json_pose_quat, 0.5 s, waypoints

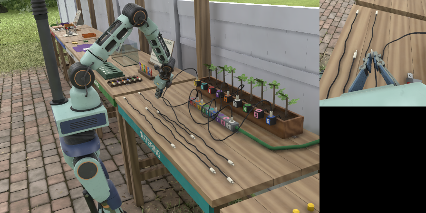R 490 276 945, -2 63 -78, 90 35 27, 10. Base. Camera -161 -1485 1595, 32 87 -36, 92 -38 -9
{"arm": {"position": [0.490, 0.276, 0.945], "rotation": [0.183, -0.494, -0.802, -0.281], "gripper": 0.010}, "base": [0.000, 0.000, 0.000]}

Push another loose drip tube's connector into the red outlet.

{"arm": {"position": [0.524, 0.239, 1.019], "rotation": [-0.026, -0.336, -0.906, -0.257], "gripper": 0.000}}
